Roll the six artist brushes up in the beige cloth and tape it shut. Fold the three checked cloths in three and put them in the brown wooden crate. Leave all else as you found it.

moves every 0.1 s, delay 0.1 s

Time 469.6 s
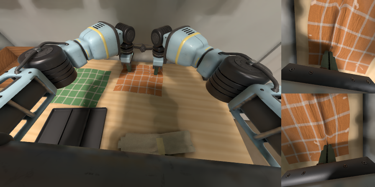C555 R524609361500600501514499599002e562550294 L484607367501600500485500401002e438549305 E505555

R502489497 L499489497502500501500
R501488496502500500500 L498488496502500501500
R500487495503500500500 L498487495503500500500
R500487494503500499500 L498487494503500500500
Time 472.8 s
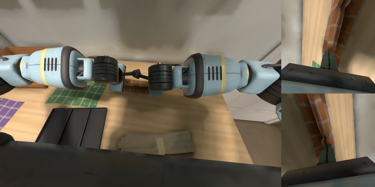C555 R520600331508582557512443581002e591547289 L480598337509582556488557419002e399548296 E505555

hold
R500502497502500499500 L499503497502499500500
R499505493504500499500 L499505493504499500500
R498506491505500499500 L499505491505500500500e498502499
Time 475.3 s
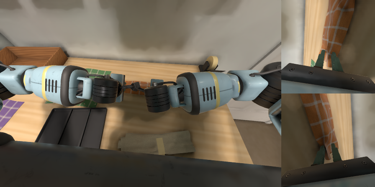C555 R519603325510573568510432572022e589550289 L479601331509573568489568428025e397551295 E505555

R499489492500500500504e498493501 L499489492
R499490492 L499489492
R499490493499500500507 L499490493498500500504
R500492499493501501500 L500493499493500501500
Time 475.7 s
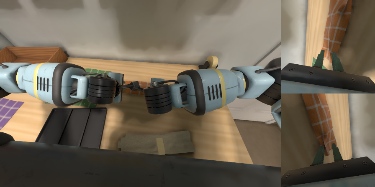C555 R518599322510573567510432572029e589547290 L479597328509573567489568428029e397549295 E505555

R501495505487501502504 L500497505488500502504
R501496508484500502500 L501498508485500502500e504487503
R501496507483500502503 L502498507484500502503
R501495506484500503500 L502497507484500502500
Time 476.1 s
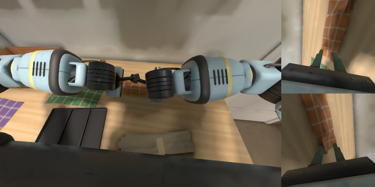C555 R519596324509585552512447584036e590545289 L479595330507584553488554416036e398544296 E505555

R501496507484500503500 L501498507484500502500
R501499508483500503500 L501499508484500502500
R501501509483500503500 L501501509483500502503
R501502510484500502500 L501502510483500502500
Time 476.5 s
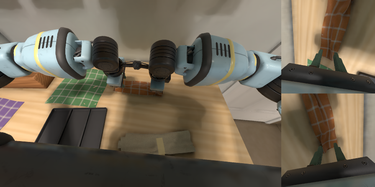C555 R519595327505595530514470594036e590546290 L480594333504595531486531406039e403543298 E505555

R501502510484500502504e491499503 L501503510483500502500
R501502510483500503500 L501502510484500502500
R502501510484500503500 L501502509485500502500
R501501506490500501500 L501501506490500501500
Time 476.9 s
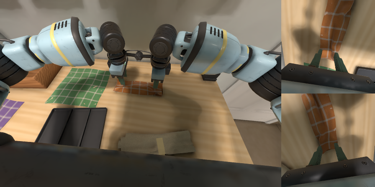C555 R520596331501600508515492599040e587546291 L480595337501600509486509401039e408543300 E505555

hold
hold
hold
R501500500
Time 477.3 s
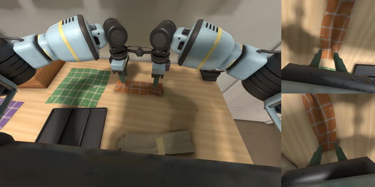C555 R520596332500600499515501599040e584546291 L480595338500600500486500401039e412544302 E505555

hold
L500500500
hold
hold
R500507499500500500497 L500507499
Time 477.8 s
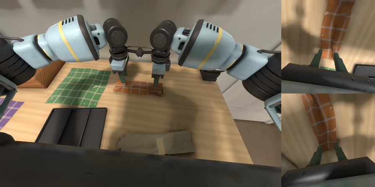C555 R520596332501600500515500599040e584546291 L480595338500600500486500401039e412544302 E505555

R500514499501500501496 L500514498500500501497
R500518499 L499518497e500505500
R500517498 L500517498
R499515498 L500514499
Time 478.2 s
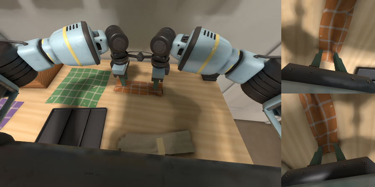C555 R520602332500600500515500599036e585550291 L480602337500600500486500401036e412546301 E505555

R499512500 L500511499
R500511500 L500509500
R500510500 L500509500
R500506500
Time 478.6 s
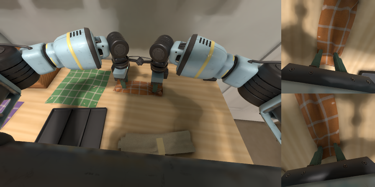C555 R520607331500600500515500599036e585552290 L480606337500600500486500401036e412548301 E505555

hold
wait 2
R500501500 L500500500
R500502500 L500502500
R500503500 L500503500
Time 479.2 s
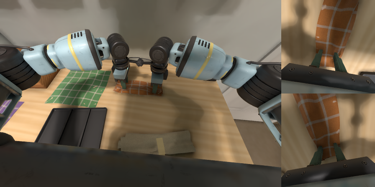C555 R520608331500600500515500599036e585553290 L480606337500600500486500401036e412548301 E505555

R500503500 L499503500
R500503500 L500503500
R500503500 L500503500
L500503500
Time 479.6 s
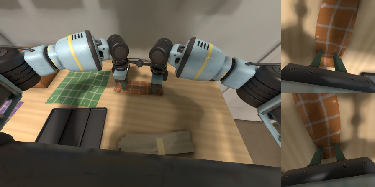C555 R520609331500600500515500599036e585554290 L480608337500600500486500401036e412549301 E505555

L500504500
R500503500500500500493 L500503500500500500493
hold
hold
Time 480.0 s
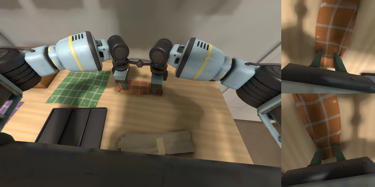C555 R520609331500600500515500599029e585554291 L480608337500600500486500401029e412549301 E505555

hold
R500503501500500500496 L500503500500500500496
hold
R501502501500500500495 L500504501500500500495
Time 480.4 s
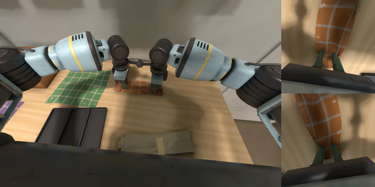C555 R520609331500600500515500599026e585554291 L480608337500600501486500401026e412549301 E505555

hold
L500503500
R500503501
R500503501500500500495 L500503501500500500495
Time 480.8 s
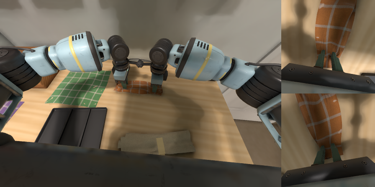C555 R520609331500600500515500599021e585554291 L480608337500600501486500401021e412549301 E505555

hold
hold
hold
R501503501501501500495 L500504500500500500495
hold
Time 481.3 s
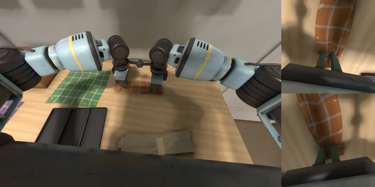C555 R520609331499600500515500599012e585554291 L480608337500600501485501401013e412549301 E505555

L499503500
hold
R501502501500500500497 L500503501499500500496
R501503501500500500505
R500503501500500500504 L500504500500500500497
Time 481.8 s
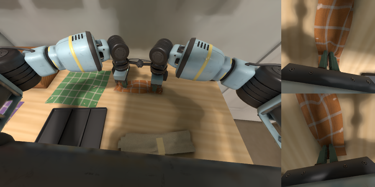C555 R520609331499600500515500599007e585554290 L480608337500600500485500401008e412549301 E505555

hold
L499503500500500500505
hold
R500503501500500500490 L500504500500500500495
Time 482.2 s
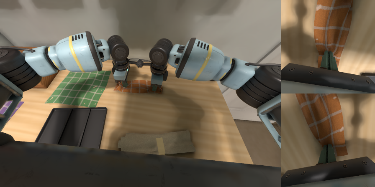C555 R520609331499600500515500599003e585554291 L480608337500600501485501401004e412549301 E505555

hold
R501502501
hold
R500503501
L500503500
hold
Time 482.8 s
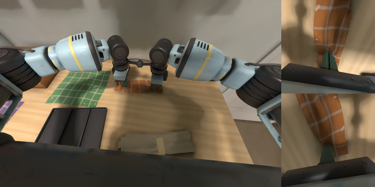C555 R520609331499600500515500599000e585554291 L480608337500600501485501401002e412549301 E505555

hold
R500503501500500500510 L500503500499500500510
R500502501500500500509 L500503500499500500507
hold
R500502500500500500497 L499503500500500500497
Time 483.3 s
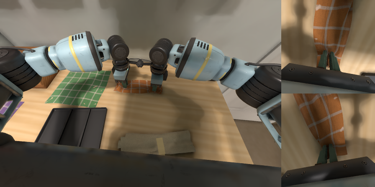C555 R520609332499600500515500599008e585554290 L480608337500600500485500401008e412549301 E505555

hold
R501502500500500500508 L500503500500499500503
hold
hold
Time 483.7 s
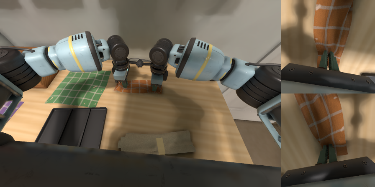C555 R520609331499600500515500599007e585554290 L480608337500600501486501401007e412549301 E505555

R500503500500500500505 L499503500500500501505
hold
R500502500500500500506 L500502500499500500506
hold
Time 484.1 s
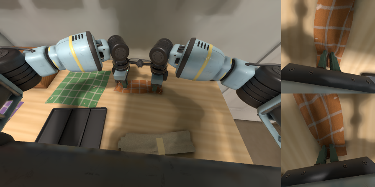C555 R520609332499600501515499599017e585554290 L480608337500600500486500401018e412549301 E505555

R500502500500500500505 L500503499500501500505
hold
R500502499500500500506 L499502499500500500506
hold
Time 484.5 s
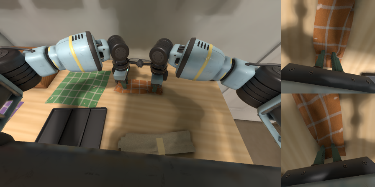C555 R520609332499600501515499599026e585554290 L480608337500600501485501401028e412549301 E505555

R500502500499500500506 L500503500499500500505
hold
R500502501500500500506 L500502499500500500506
hold
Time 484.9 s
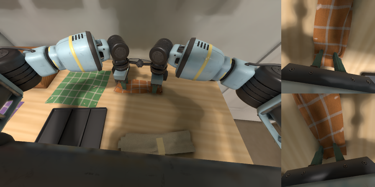C555 R520609331499600500515500599037e585554290 L480608337500600500485500401038e412549301 E505555

hold
L500503500
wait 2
R501496500 L500498500
R501491500 L500494500
R500488500 L500491500499500500500
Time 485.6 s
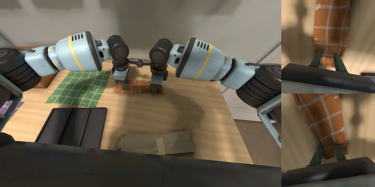C555 R520608331499600500515500599038e585553290 L480607337500600500485500401038e412549301 E505555

R500488501500499499500 L500489501
R501488506 L501489506
R501489512499500500503 L502489512
R502490514 L502490514
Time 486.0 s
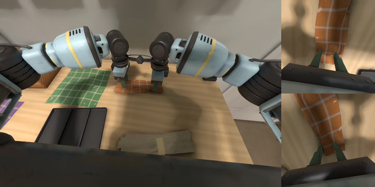C555 R520603333500600500514500599038e584550291 L480603339500600500485500401038e413547302 E505555

R502491513 L502491513
R501494508 L501495508
R500498503 L500498503
hold
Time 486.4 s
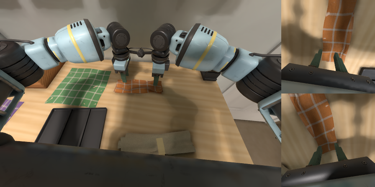C555 R521600338500600499514501599041e582549292 L481599343500600499485499401038e415546302 E505555

hold
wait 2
R501505505501500500494 L500504500500500500497
R501509509501500500489 L500509499500499500492
R501511511 L500511499
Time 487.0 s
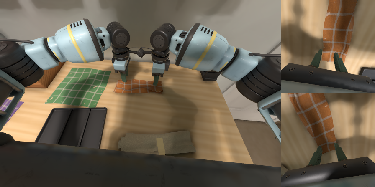C555 R521601339500600500514500599041e581550292 L481600343500600499485499401031e415547302 E505555

R502511510 L500510499501500500500
R501511506 L500509499
R500510502 L500509499
R500509500 L500508500
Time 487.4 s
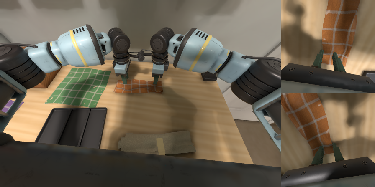C555 R521606342500600500514500599030e579552292 L481605343500600500486500401030e415549302 E505555

R500509500 L500507500
R500506500 L500504500
hold
hold
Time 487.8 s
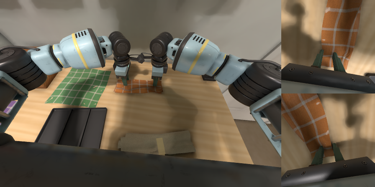C555 R521609342500600500514500599030e579553292 L481607343500600500486500401030e415550302 E505555

hold
L500501500
R500501500
L500501500
R500501500 L500501500
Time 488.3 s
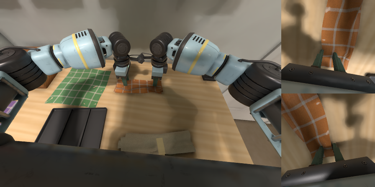C555 R521609342500600500514500599030e579553292 L481607343500600500486500401030e415550302 E505555

R500501500 L500502500
hold
R501501502 L501501502
R501501505 L501502503
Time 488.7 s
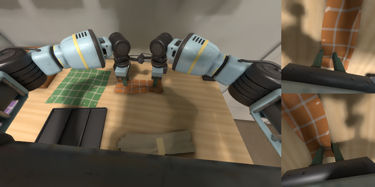C555 R521609343500600500514500599030e579553292 L481608343500600500486500401030e415550302 E505555

R501501506 L501501504
R501501506 L500501505
R501501506 L500501505
R500501506 L500501505
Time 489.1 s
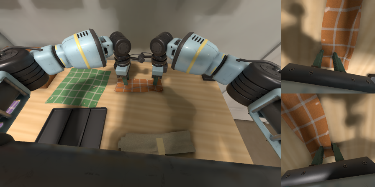C555 R522609345500600500514500599030e578553292 L481608345500600500486500401030e417550303 E505555

R500501506 L500501505
R501501506 L500501505
R501501506 L501501504
R501501505 L501501505
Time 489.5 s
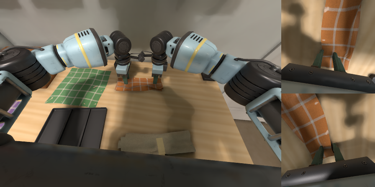C555 R522609347500600500514500599030e576553292 L482608347500600500486500401030e418550303 E505555

R501501506 L501502505
R501501506 L500501505
R501501506 L500501505
R500501505 L500501505
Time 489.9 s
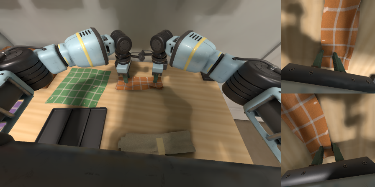C555 R522609350500600500514500599030e574553293 L482608349500600500486500401030e419550303 E505555

R500501503
hold
R501501501
hold
R500500501
R500496500 L500496500
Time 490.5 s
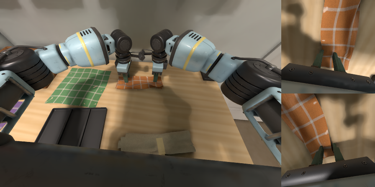C555 R523609350500600500514500599030e574553293 L482608349500600500486500401030e420550303 E505555

R500491500 L500491500
R500487500 L501487501
R500487500500501500500 L501487501500499500500
R500492501500507500500 L499492501500492501500
